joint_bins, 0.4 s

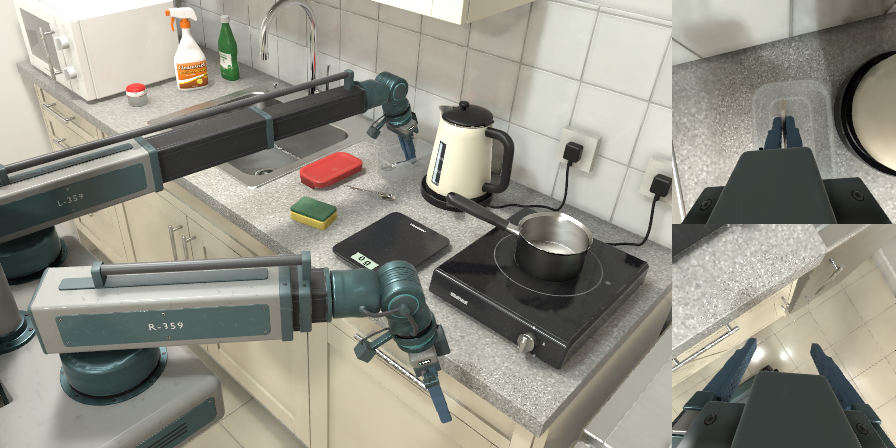R joints 38 5 6 0 -70 0, 436 -475 24, 26 -21 -94, -62 -79 0, 80. L joints -6 233 237 0 -68 -1, 1007 67 28, 38 -4 -92, -13 -99 -1, 6. Torso joints 670. Camera -142 -827 813, 57 59 -57, 72 -69 1

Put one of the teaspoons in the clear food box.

128 127 127 128 130 128 255 128 127 127 128 130 128 0 127
